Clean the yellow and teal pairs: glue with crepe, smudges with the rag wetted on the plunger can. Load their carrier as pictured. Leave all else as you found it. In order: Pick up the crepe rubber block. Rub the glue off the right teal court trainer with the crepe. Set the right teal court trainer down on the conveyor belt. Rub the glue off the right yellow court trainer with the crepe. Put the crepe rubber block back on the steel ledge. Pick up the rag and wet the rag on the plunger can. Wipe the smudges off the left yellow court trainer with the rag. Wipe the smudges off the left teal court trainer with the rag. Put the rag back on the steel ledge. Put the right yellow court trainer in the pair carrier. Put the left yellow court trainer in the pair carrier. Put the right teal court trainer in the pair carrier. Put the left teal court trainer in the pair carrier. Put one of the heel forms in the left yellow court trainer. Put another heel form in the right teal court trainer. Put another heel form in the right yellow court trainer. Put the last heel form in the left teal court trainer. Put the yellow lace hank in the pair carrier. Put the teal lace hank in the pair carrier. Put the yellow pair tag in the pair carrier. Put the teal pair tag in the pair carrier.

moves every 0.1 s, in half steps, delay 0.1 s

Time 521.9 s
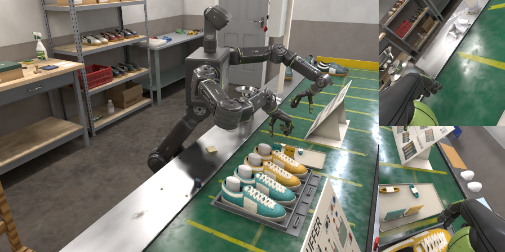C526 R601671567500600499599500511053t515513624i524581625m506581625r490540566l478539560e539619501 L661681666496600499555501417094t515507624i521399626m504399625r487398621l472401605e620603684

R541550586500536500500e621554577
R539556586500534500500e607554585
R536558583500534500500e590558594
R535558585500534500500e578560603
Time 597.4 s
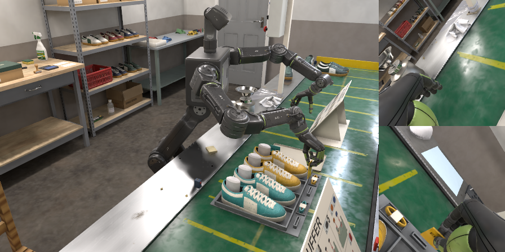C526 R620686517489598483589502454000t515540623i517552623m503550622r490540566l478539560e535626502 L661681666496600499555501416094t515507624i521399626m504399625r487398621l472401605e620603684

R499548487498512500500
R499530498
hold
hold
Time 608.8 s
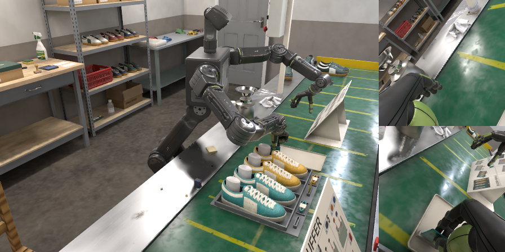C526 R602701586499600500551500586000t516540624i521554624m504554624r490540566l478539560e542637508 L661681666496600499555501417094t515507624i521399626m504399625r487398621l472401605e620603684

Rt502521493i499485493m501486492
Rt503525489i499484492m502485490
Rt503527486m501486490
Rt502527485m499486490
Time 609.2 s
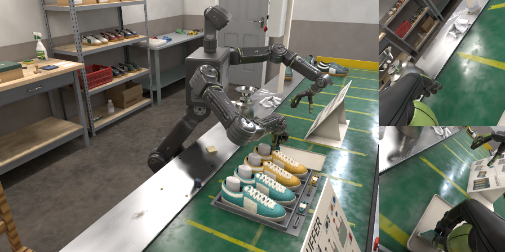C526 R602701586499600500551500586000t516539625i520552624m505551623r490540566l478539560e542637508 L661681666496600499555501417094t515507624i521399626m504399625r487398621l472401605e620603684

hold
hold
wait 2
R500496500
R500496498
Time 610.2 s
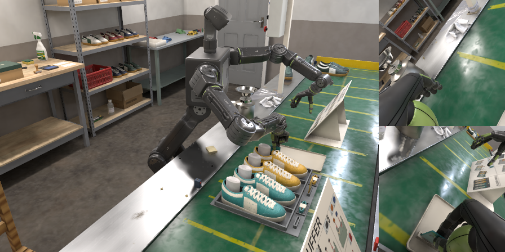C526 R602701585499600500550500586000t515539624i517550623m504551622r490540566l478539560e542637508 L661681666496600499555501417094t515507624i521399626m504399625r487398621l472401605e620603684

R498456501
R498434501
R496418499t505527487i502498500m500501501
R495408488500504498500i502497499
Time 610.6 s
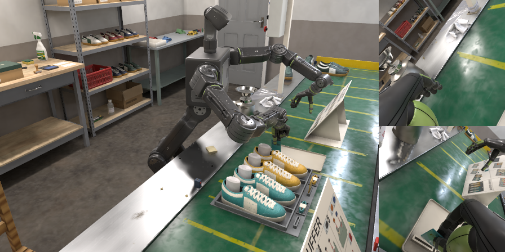C526 R602688585499600500551500586000t516539623i518552624m504550622r490540566l478539560e542632506 L661681666496600499555501417094t515507624i521399626m504399625r487398621l472401605e620603684

R494406474499510498500t503526487i502494497m499502501
R492420449498520500500t500517492i502488495m500497499
R491442426498530500500t498513494i502483493m500492496
R491462411497534497500t497512495m501487493
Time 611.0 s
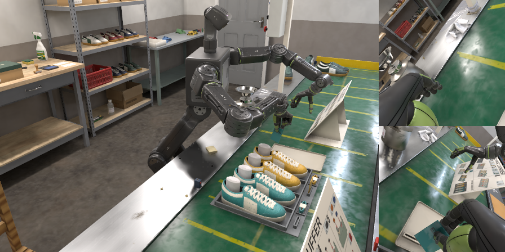C526 R601671575501600499563500578000t519546621i521558626m504555624r490540566l478539560e534623500 L661681666496600499555501417094t515507624i521399626m504399625r487398621l472401605e620603684

R491476409495534497500e430466475
R491482411495536497500
R493484412496536499500t498514494m502495496
R491488411496536499500t497513495i498486494m502493495
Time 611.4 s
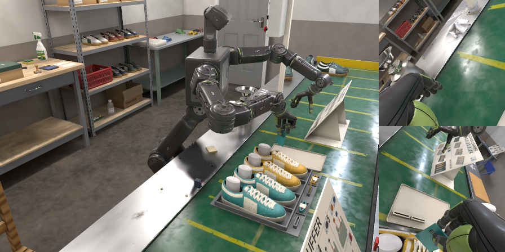C526 R599667555502600496581501559000t519543623i523556625m503553624r490540566l478539560e519617496 L661681666496600499555501417094t515507624i521399626m504399625r487398621l472401605e620603684

R491490411494536499500t496512495m502490493
R491492411494534499500t495512495i497487494m501487491
R493494410494534499500t494513495i497490496m500485490
R494498412496536499500t494514495i498492497
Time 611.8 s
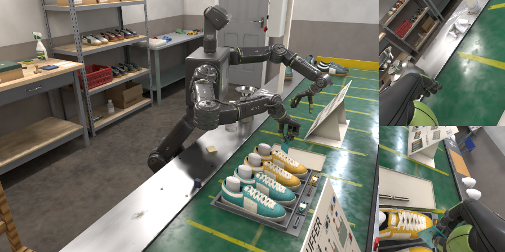C526 R598666535502600492594501535000t518540624i522554624m505551621r490540566l478539560e507613495 L661681666496600499555501417094t515507624i521399626m504399625r487398621l472401605e620603684

R493502412496536501500
R493504412494536501500
R493508412494536501500t499515495m498501501
R493510412494534501500t499513496i499493497m498501502
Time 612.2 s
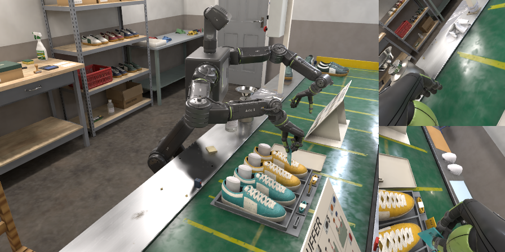C526 R596667515499599488600502509000t516539624i522553624m506550621r490540566l478539560e500611495 L661681666496600499555501417094t515507624i521399626m504399625r487398621l472401605e620603684

R494514412494534501500t499511497m498501503
R494518412494536501500t499510497i498492497m498498501
R493520412496536501500t499509497m499494499
R493520412495536503500m500491495
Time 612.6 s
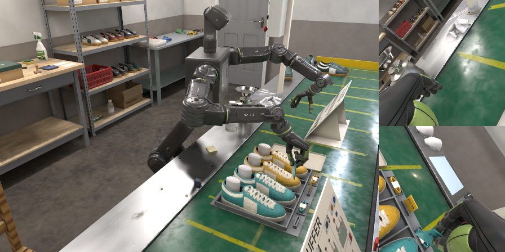C526 R595671495494599486598503482000t515539625i521553624m503552625r490540566l478539560e498611496 L661681666496600499555501417094t515507624i521399626m504399625r487398621l472401605e620603684

R494522412495536503500
R494524412495534503500
R492530414495534503500
R495548429496528501500e525512498
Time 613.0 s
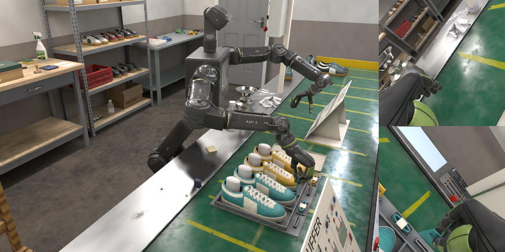C526 R594677476488598485590504457000t515538625i521552624m502549623r490540566l478539560e501613495 L661681666496600499555501416094t515507624i521399626m504399625r487398621l472401605e620603684

R496564448496522501500
R500564475
R499554496498504500500
R499530504
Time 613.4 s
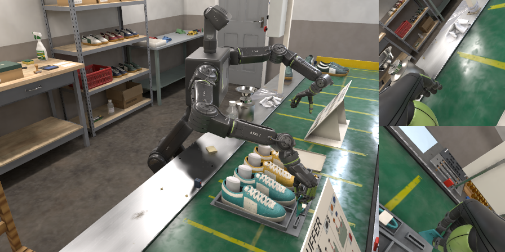C526 R593691468486598485585504448000t515538625i521552624m502549623r490540566l478539560e506617495 L661681666496600499555501417094t515507624i521399626m504399625r487398621l472401605e620603684

hold
hold
hold
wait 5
R501500504501496504500
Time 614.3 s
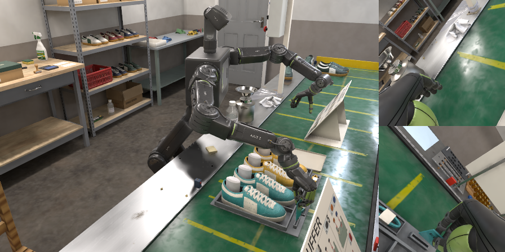C526 R593692468486598485585504448000t515538625i521552624m502549623r490540566l478539560e506617495 L661681666496600499555501417094t515507624i521399626m504399625r487398621l472401605e620603684

R502502507500492510500
R504506509499490514500
R504510507498490516500
R504508507499490514500
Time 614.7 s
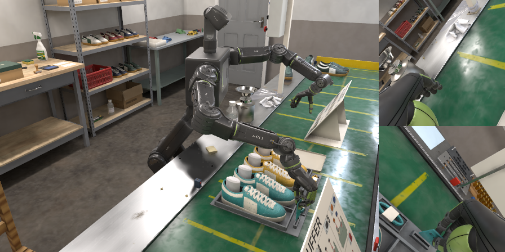C526 R594694469480596483588511453000t515538625i521552624m502549623r490540566l478539560e510619496 L661681666496600499555501417094t515507624i521399626m504399625r487398621l472401605e620603684

R503504505500494510500
hold
hold
hold
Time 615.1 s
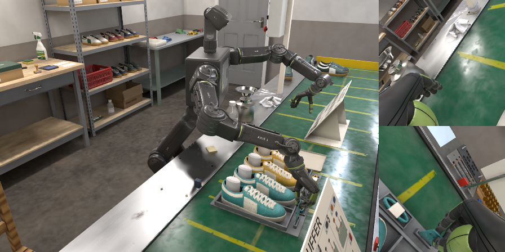C526 R594695470474595483589516456000t515538625i521552624m502549623r490540566l478539560e512620496 L661681666496600499555501416094t515507624i521399626m504399625r487398621l472401605e620603684

hold
R498498501
R498500500
R498500500
R498502500
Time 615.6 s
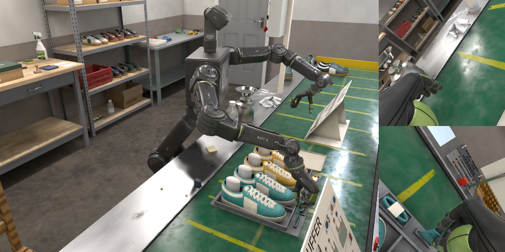C526 R594695470474595483589516456000t515538625i521552624m502549623r490540566l478539560e512620496 L661681666496600499555501417094t515507624i521399626m504399625r487398621l472401605e620603684

R499504498
R499506498
R500506500
R500506502
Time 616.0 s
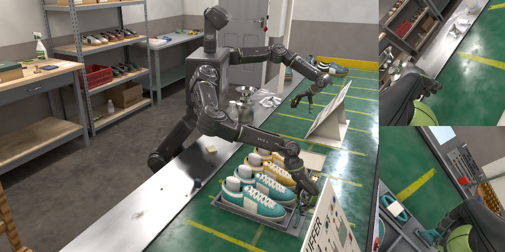C526 R594697469474595483589516456000t515538625i521552624m502549623r490540566l478539560e513620496 L661681666496600499555501417094t515507624i521399626m504399625r487398621l472401605e620603684

hold
hold
hold
R499498504
R502498509
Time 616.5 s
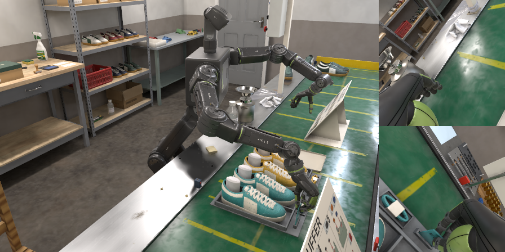C526 R594698469474595483589516456000t515538625i521552624m502549623r490540566l478539560e513621496 L661681666496600499555501416094t515507624i521399626m504399625r487398621l472401605e620603684

R503498511502498500500
R499498504507498496500
R495498495513500491500
R492500492515500489500
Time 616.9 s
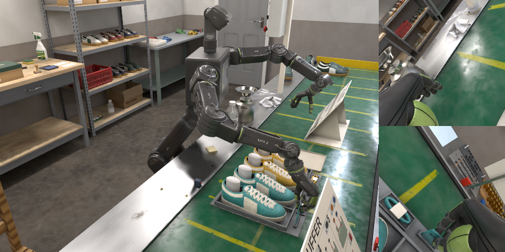C526 R594698469477597487589516458000t515538625i521552624m502549622r490540566l478539560e512620496 L661681666496600499555501417094t515507624i521399626m504399625r487398621l472401605e620603684

R494502492517500490500
R494502492514500491500
R494502492513500491500
R493504494510500494500
